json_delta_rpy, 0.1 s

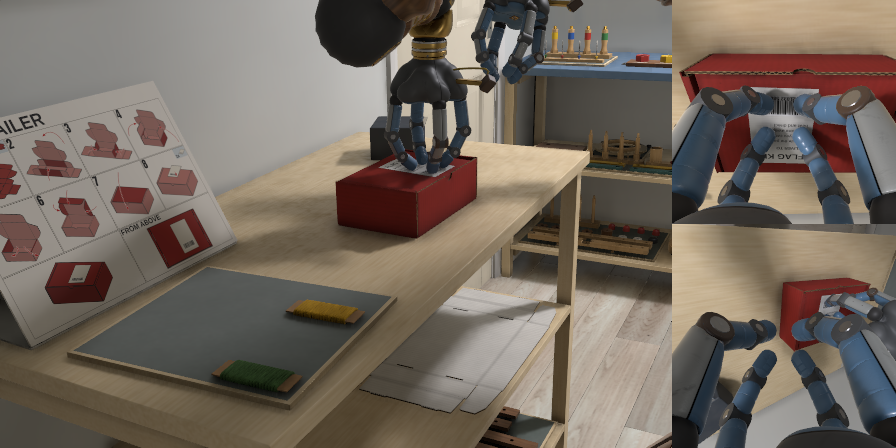R 461 -275 218, 4 53 -85, 68 61 41, 31, tips 0 -25 179, 25 0 179, 0 26 179, -25 0 179. L 513 -46 96, 3 0 -100, -68 73 -2, 36, tips 0 28 179, 28 0 179, 0 -28 179, -28 0 179. Base. Camera -83 1254 485, 49 -81 -33, -86 -51 -5

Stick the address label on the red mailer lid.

{"right": {"position": {"x": -0.2, "y": -1.5, "z": 0.8}, "rotation": {"roll": 0.6, "pitch": 0.5, "yaw": -0.4}}, "left": {"position": {"x": -0.3, "y": -0.2, "z": -0.5}, "grip": 0.19}}
